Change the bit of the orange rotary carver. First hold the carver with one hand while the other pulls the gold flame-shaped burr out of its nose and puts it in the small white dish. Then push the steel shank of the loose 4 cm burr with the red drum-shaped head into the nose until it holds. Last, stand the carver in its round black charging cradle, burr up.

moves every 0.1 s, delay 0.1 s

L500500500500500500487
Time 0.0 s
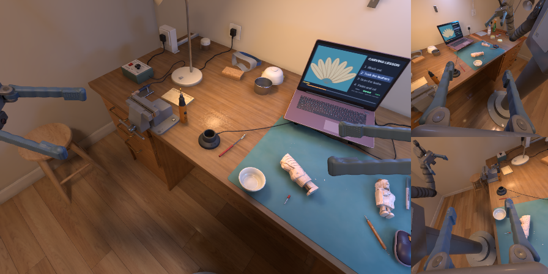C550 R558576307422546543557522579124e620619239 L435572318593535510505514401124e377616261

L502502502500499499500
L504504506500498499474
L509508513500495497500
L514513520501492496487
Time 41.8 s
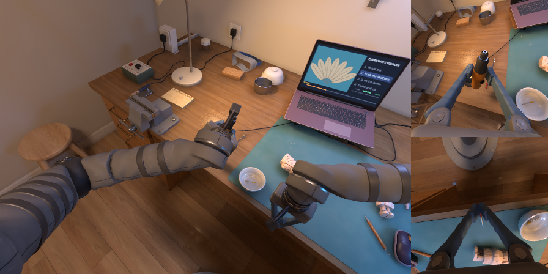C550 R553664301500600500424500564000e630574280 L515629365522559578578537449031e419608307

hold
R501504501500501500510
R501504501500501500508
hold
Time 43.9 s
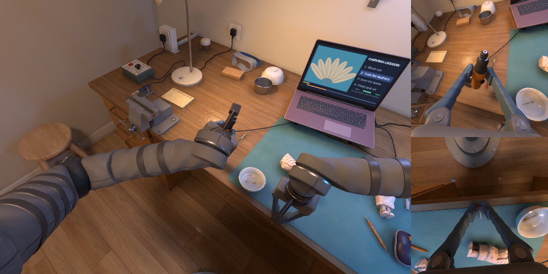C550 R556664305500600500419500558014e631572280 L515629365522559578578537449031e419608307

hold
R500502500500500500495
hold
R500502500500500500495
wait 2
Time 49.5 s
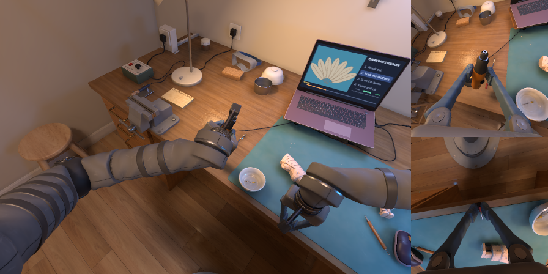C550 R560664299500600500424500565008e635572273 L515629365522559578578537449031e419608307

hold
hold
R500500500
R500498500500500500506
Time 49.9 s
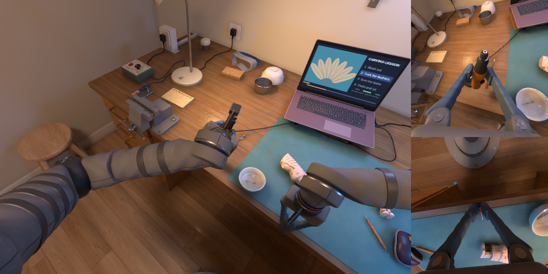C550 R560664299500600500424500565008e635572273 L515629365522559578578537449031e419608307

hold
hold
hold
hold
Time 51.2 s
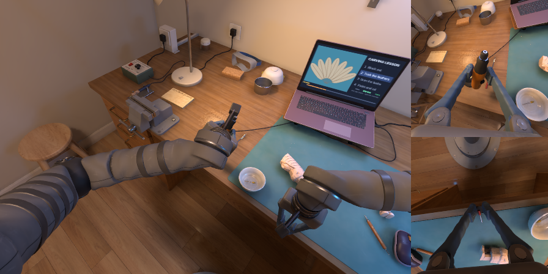C550 R558665297500600500423500564014e634573275 L515629365522559578578537449031e419608307

hold
R501502500
R501502500500500500495
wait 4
R501501500
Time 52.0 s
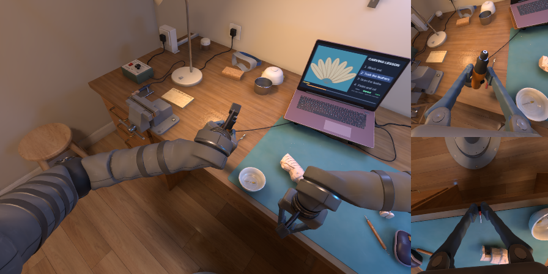C550 R559665297500600500423500564008e634573274 L515629365522559578578537449031e419608307

hold
hold
R501501500500500500497
hold
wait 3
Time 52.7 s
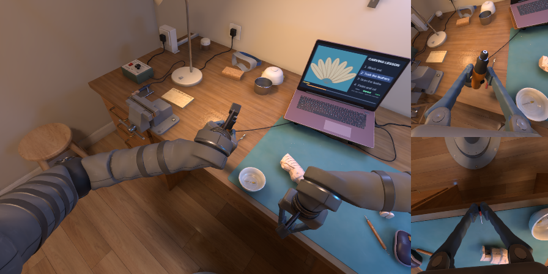C550 R559665297500600500423500564005e635573274 L515629365522559578578537449031e419608307

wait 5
R501499500 L501500500499500499500
R500495500 L502500499498499497500
R500490501 L504500498496499494500
R499484503499501502500 L505500496494499492500
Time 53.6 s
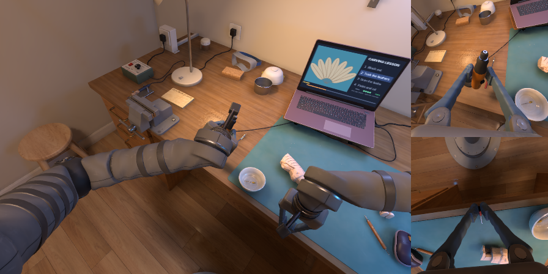C549 R563664301500600500423500564005e639573279 L519629369524560577579534449031e423609311

R498479507499503504500 L506499495492500490500
R496475512499506506500 L508499493491500488500
R494472518499509508500 L509499493490500487500
R493471524498511511500 L509500493490499486500
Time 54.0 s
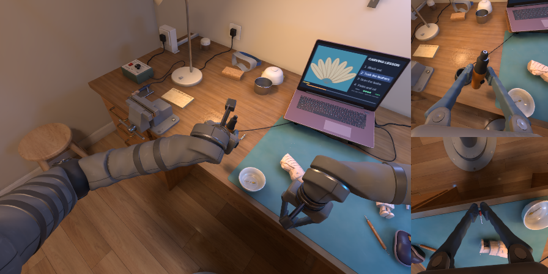C550 R557655301493600499428495569005e637569272 L518629363533564570583516446031e418609306

R493470529497514513500 L509500494490499486500
R492470533497515515500 L509500493490499486500
R491470535497517516500 L509499493490499486500
R491470536497517517500 L509499493490499486500
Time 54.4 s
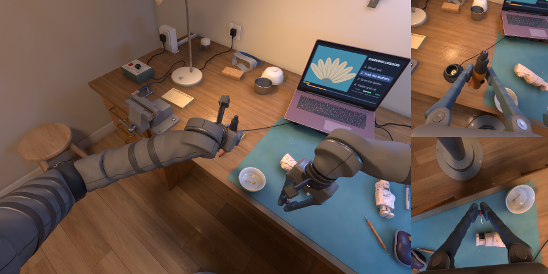C550 R555646310479598498440488579005e639566269 L521629361541566563585499447031e416610305

R491470536498517517500 L509499493490500486500
R491469536498517517500 L509499493489500486500
R491469536498517517500 L509499493489500486500
R491469536497517517500 L509499494490499486500
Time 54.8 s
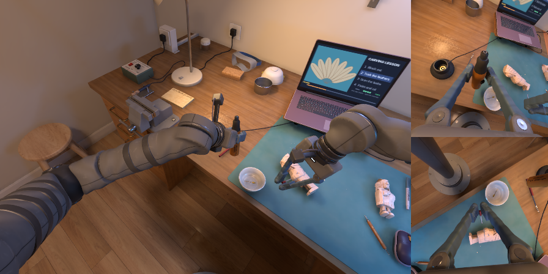C550 R552636322460592502460481590005e640565267 L524628358551566556583479448031e414611303

R491470536497517517500 L508499494491499487500
R491470537497517517500 L507499494492499489500
R491470537498517517500 L505499495494500491500
R491469537498518517500 L504499497495500494500
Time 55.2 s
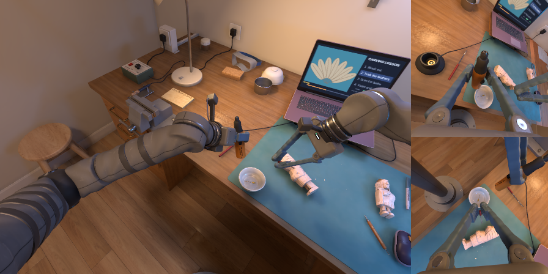C550 R549625336443581509485479597005e640566266 L527628356560563549579462452031e412612301

R489470536498518517500
R487470535497518516500
R483471533496517516500
R479471531496518516500
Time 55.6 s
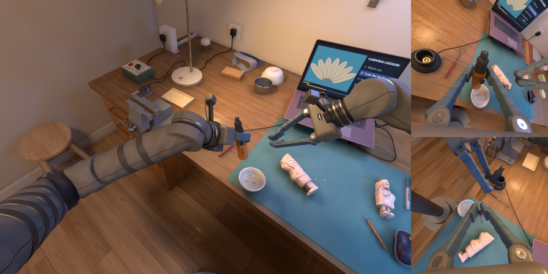C549 R548615352431570518508482598005e643568272 L531629361561563548579460453031e415613305

R475473529496518515500
R471474527495518515500
R467474526495518515500
R466474526495518515500e490505515
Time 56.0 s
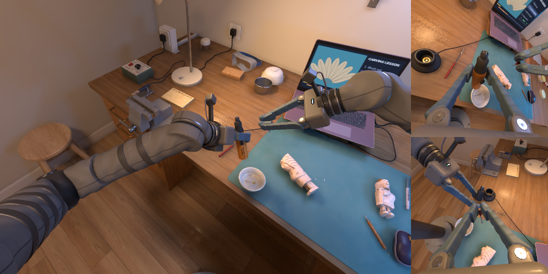C550 R535606357425560530531492595005e637571272 L527628356561563548579460453031e411612301

R466474525495518515500
R466474525494518515500
R467476523494518515500
R469479522495517514500 L500500499500500499500
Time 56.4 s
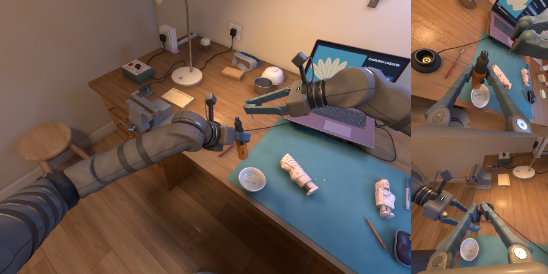C550 R524598365424549541550504587005e632572278 L527628356561563548579460453031e412612301

R474484518496515512500
R479490513496512510500
R486497507497509508500 L500499500
R492503503498506506500
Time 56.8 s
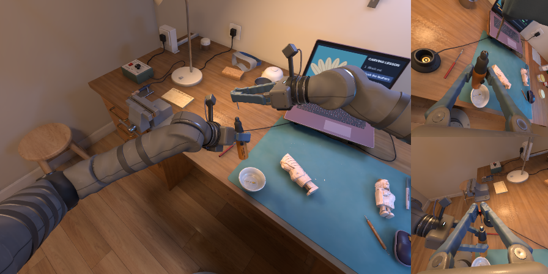C550 R517595369424543549559513579005e629575282 L527628356561562548578459453031e411613301

R497508500499504503500
R500510497
R502509496
R502507497 L500500500
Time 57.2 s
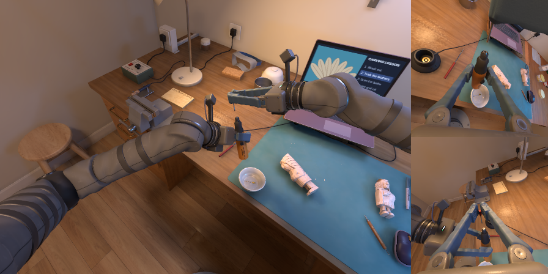C550 R517598368425542551561516577005e629577281 L527628356561562548578459453031e411613301

hold
hold
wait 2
R501501499
R501502499
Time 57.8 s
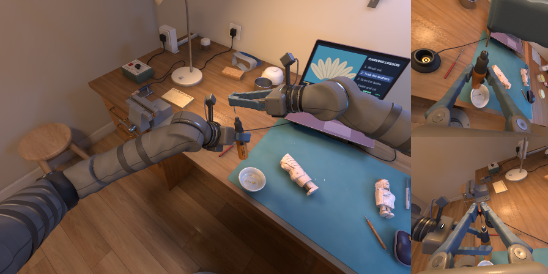C550 R517599368425542551562516577005e629577280 L527628356561562548578459453031e411613301

R502503499
R502504499
R503505499
R503506499
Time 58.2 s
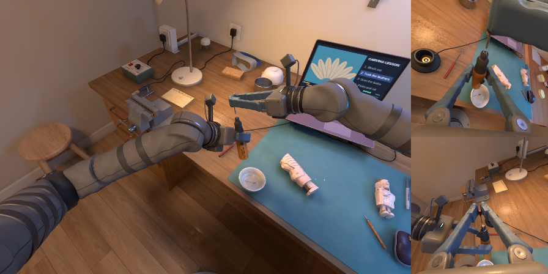C550 R517600368425542551562516577005e629578279 L527628356561562548578459453031e411613301

R503505499
hold
hold
hold
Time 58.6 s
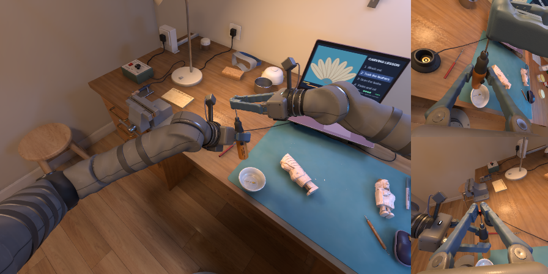C549 R522602372425542551561516577005e634579283 L531629361561562548578459453031e415613305

R499501499
hold
hold
hold
R500501500
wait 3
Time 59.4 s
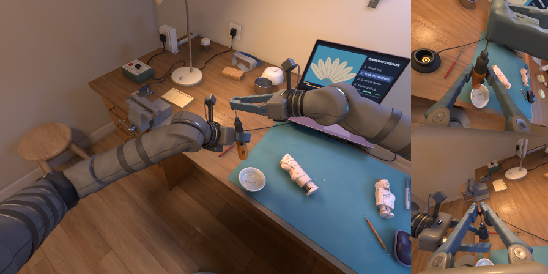C550 R518602367425542551562516577005e630578279 L527628356561562548578459453031e411613301

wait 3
R501501499
hold
R501502499
hold
hold
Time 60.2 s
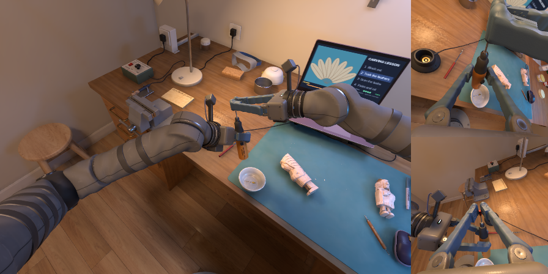C550 R518602367425542551562516577005e630579278 L527628356561562548578459453031e411613301

hold
R500502499
R501503498
R501504497
R501504498
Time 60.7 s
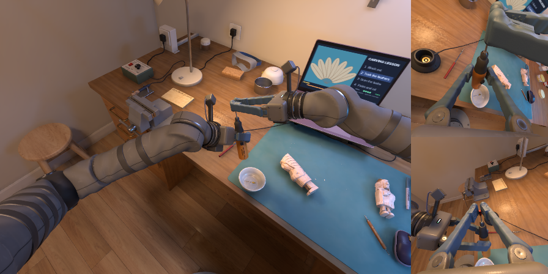C550 R519603366425542551562516577005e630579278 L527628356561562548578459453031e411613301

hold
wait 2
R500502499500500500513
hold
hold
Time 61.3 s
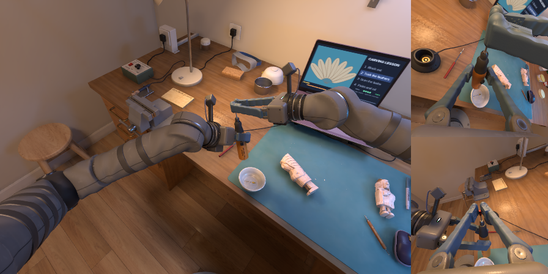C550 R519603366425542551562516577005e630579277 L527629356561562548578459453031e411613301

hold
R500500500
hold
hold
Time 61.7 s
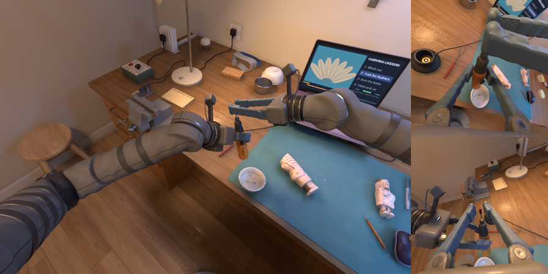C549 R522604370425542551561516577019e634580282 L531629361561562548578459453031e415613305

hold
R500498501 L500502499
R500495502500500500497 L501504498
R502493504500499498500 L504507498501501501500
R506491506500497496495 L508508499503502501500
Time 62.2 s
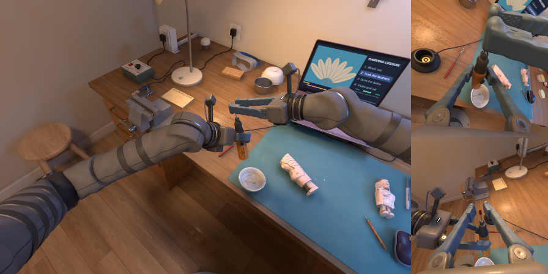C550 R519603366425542551561516577019e630579278 L527629356561562548578459453031e411613300

R513491507499494492500 L513509502505503502500
R520491507499491488500 L518509505508504503500
R528493506498488485500 L524508509511506504500
R534495505498486483496 L527506512513508505500
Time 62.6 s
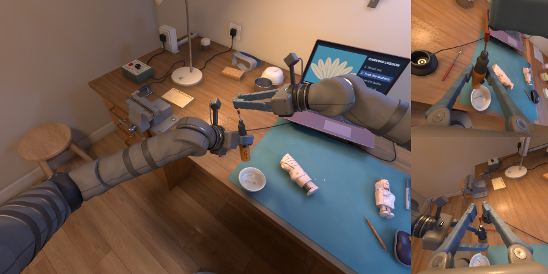C550 R523600369426549546557510581014e631572280 L532632357562561550577465448031e416614301

R537497505498485482500 L530504515514509505500
R538497505499484481500 L530503516515509505500
R538497505499484480500 L531503515515509505500e524498508
R537497505499484480500 L530504515515509506500
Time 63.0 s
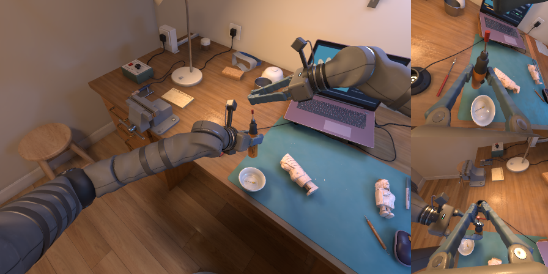C550 R535599370431565533544501590010e630564283 L542634362563556553573479436031e423613304

R533499503498485480500 L529505514514509505500
R529501502498485480497 L527506514513508505500
R522504499498485480500 L522509511511506504500
R516507497498485480496 L516512508509505503500
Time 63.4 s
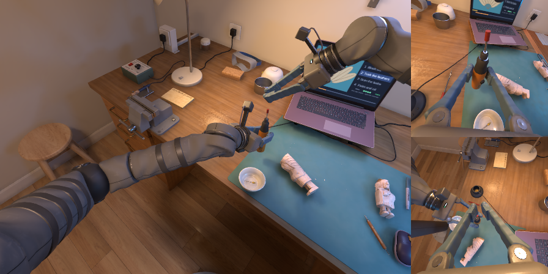C549 R550599376443579520527495596010e631556293 L555636371565552556568494427031e434612311

R511509495498485480500 L510516504
R508510493499485480495 L505519502
R507510492499485480500 L502520500
R506511492499485480500 L500518500
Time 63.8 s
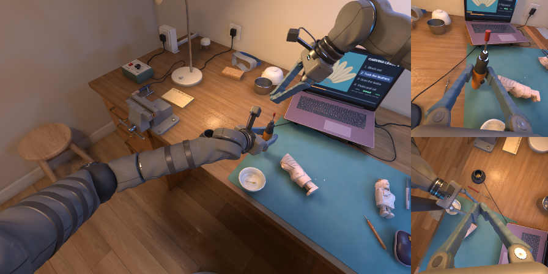C550 R550602370459591510508492599000e622548294 L555641368566550556565500424031e432613306

R505511493498485480500 L500513500
R505512493498485481500 L499509500
R506514494498486482500 L499505500
R505517495499487483500
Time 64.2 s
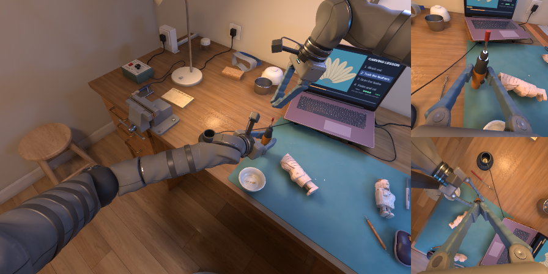C550 R552606367479598503490494599000e615543299 L555645368566550556565500424031e432614305

R504518497499489485500 L500501500
R502519498499490487500
R502515499499493490500
R501512500500495493500
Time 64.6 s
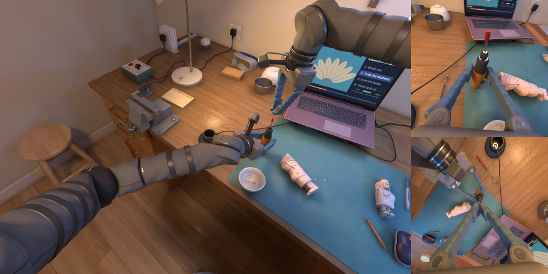C550 R553612366495600500476499597000e610540303 L555646368566550556565500424031e433614305

hold
hold
hold
R500501500
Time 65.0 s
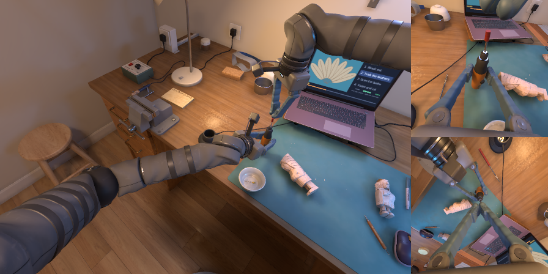C550 R553614366500600500473500596000e609540304 L555646368566549556565500424031e432614305

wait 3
L500502500
L500503500
hold
hold
R500504500
R501509500
R501513499
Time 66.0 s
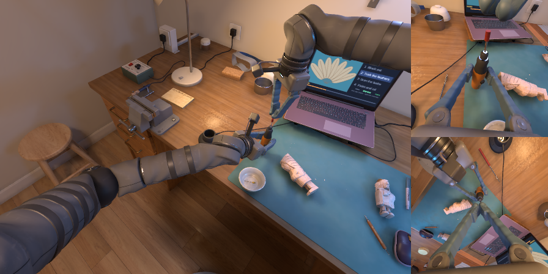C550 R553615366500600500473500596000e609541304 L555646368566549557565500424031e432614305

R502514499
R501511499
R501508499
R500505498
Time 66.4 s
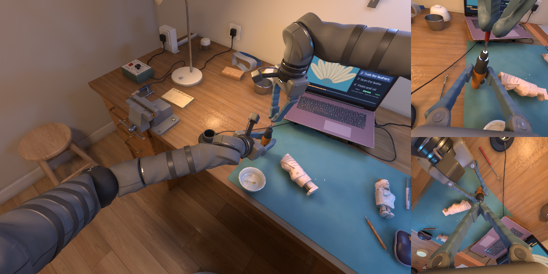C550 R554619366500600500474500596000e609543304 L555646368566549557565500424031e432614305

R500504498
R500506498
R500508498
R500509499
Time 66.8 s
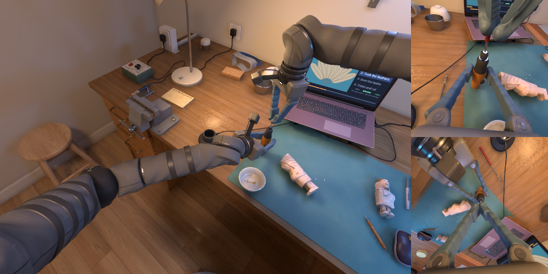C550 R554619366500600501473499596000e610543304 L555646368566549557565500424031e433614305

R500511499
hold
hold
hold
